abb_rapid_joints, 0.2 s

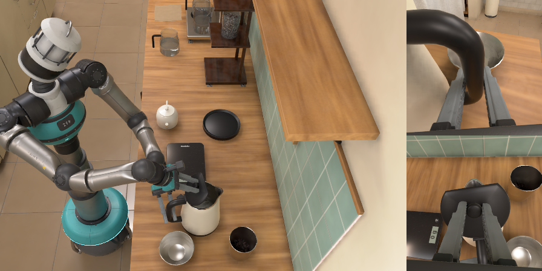R joints 75 -4 -44 53 -121 70 -2, 597 147 272, 39 60 -70, 72 -67 -18, 23. L joints 22 20 -26 97 -150 48 4, 559 59 94, 76 -43 -50, -45 -89 8, 23. Torso joints 352. Camera 1018 -351 1386, -39 48 -79, 74 67 4
T_ROB_R: MoveAbsJ [75.0,-3.7,-44.3,53.4,-121.0,70.2,-1.5], vmax, fine, tool0;
T_ROB_R: g_MoveTo 22.9;
T_ROB_L: MoveAbsJ [22.3,20.1,-25.6,97.4,-150.0,48.2,3.7], vmax, fine, tool0;
T_ROB_L: g_MoveTo 23.0;
Set_torso [351.9];

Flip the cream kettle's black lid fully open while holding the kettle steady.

T_ROB_R: MoveAbsJ [72.6,-0.5,-39.8,57.9,-117.4,75.6,-5.3], vmax, fine, tool0;
T_ROB_R: g_MoveTo 0.2;
T_ROB_L: MoveAbsJ [22.4,20.2,-25.3,97.3,-149.1,48.4,4.0], vmax, fine, tool0;
T_ROB_L: g_MoveTo 0.1;
Set_torso [350.5];
